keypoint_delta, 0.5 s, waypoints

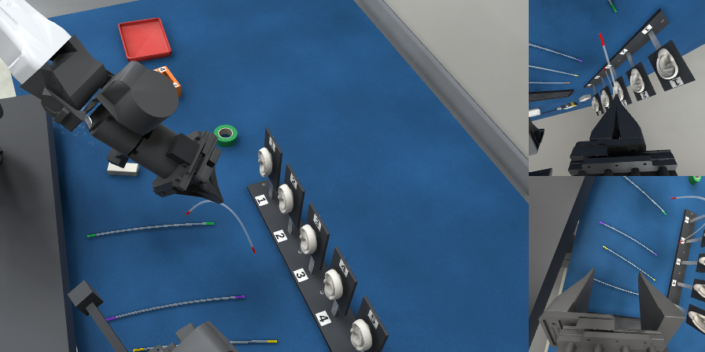R -101 696 295, -2 87 49, 83 -26 50, 75. L -37 663 506, 79 60 -13, 34 -26 90, 0. Camera 801, 4 77 64, 100 -5 0

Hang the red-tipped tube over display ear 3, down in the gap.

L579474482494496451475511461
